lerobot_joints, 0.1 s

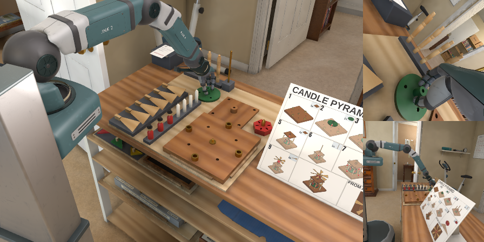R joints 16 82 61 -2 -14, 739 -185 38, 1 -16 -99, 100 -8 3, 28, tips 15 25 124, 24 69 125, 6 68 125. Torso joints 810. Base. Camera -418 -545 843, 72 30 -63, 38 -92 -1
{"j1.pos": 15.8, "j2.pos": 82.0, "j3.pos": 61.0, "j4.pos": -2.4, "j5.pos": -14.2, "grip.pos": 29, "thumb_x.pos": 15.2, "thumb_y.pos": 25.3, "thumb_z.pos": 124.3, "index_x.pos": 23.9, "index_y.pos": 68.6, "index_z.pos": 125.2, "middle_x.pos": 6.2, "middle_y.pos": 67.9, "middle_z.pos": 125.2, "t1.pos": 810.2, "forward.pos": 0.0, "left.pos": 0.0, "turn_left.pos": 0.0}

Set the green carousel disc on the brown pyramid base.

{"j1.pos": 15.9, "j2.pos": 82.1, "j3.pos": 60.7, "j4.pos": -2.0, "j5.pos": -14.2, "grip.pos": 21, "thumb_x.pos": 15.2, "thumb_y.pos": 29.3, "thumb_z.pos": 124.3, "index_x.pos": 23.9, "index_y.pos": 64.7, "index_z.pos": 125.3, "middle_x.pos": 6.2, "middle_y.pos": 62.9, "middle_z.pos": 125.2, "t1.pos": 810.2, "forward.pos": 0.0, "left.pos": 0.0, "turn_left.pos": 0.0}
